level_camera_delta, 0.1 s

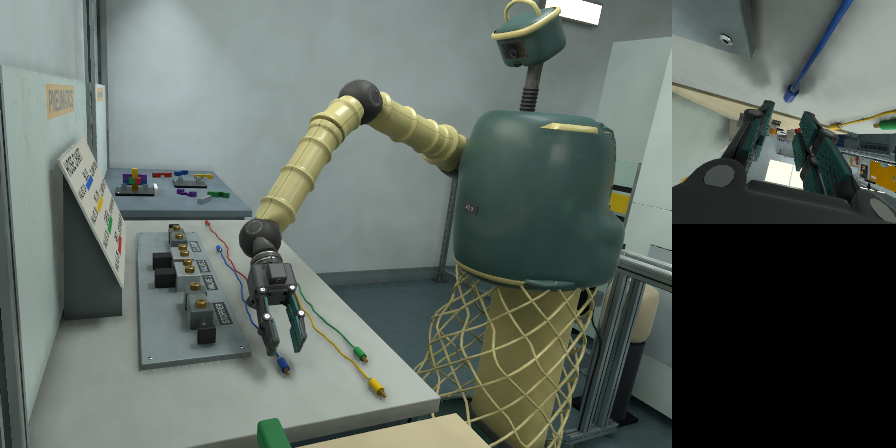R -51 392 732, 34 53 -77, 92 0 40, 36. Camera 448, 2 24 97, 100 -10 0

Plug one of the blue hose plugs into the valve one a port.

R498520499500501500500
